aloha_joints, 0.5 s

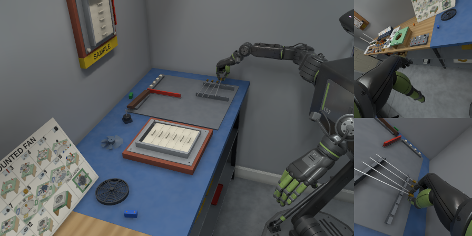R joints 113 126 -110 78 82 -44 -7, 182 -776 861, 8 -6 -100, 76 -64 10, 0, tips 14 36 124, 16 57 126, 7 44 67, -10 40 60, -20 38 55. L joints 95 66 -71 124 74 -89 57, 439 250 1060, 0 0 -100, -100 0 0, 96, tips 15 12 123, 21 -106 124, 4 -106 125, -13 -107 122, -28 -104 102. Torso joints 382. Base. Camera 930 761 1744, -24 -79 -56, -95 31 -3
[1.662, 1.146, -1.242, 2.170, 1.287, -1.546, 0.990, 1.00, 0.015, 0.012, 0.123, 0.021, -0.106, 0.124, 0.004, -0.106, 0.125, -0.013, -0.107, 0.122, -0.028, -0.104, 0.102, 1.973, 2.196, -1.915, 1.367, 1.429, -0.772, -0.122, 0.00, 0.014, 0.036, 0.124, 0.016, 0.057, 0.126, 0.007, 0.044, 0.067, -0.010, 0.040, 0.060, -0.020, 0.038, 0.055, 0.382, 0.000, 0.000, 0.000]

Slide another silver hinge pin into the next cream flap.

[1.661, 1.145, -1.243, 2.170, 1.286, -1.546, 0.991, 1.00, 0.015, 0.012, 0.123, 0.021, -0.106, 0.124, 0.004, -0.106, 0.125, -0.013, -0.107, 0.122, -0.028, -0.104, 0.102, 1.957, 2.013, -1.980, 1.492, 1.245, -0.831, 0.299, 0.00, 0.016, 0.048, 0.121, 0.018, 0.046, 0.122, 0.007, 0.043, 0.066, -0.010, 0.040, 0.060, -0.020, 0.039, 0.055, 0.382, 0.000, 0.000, 0.000]
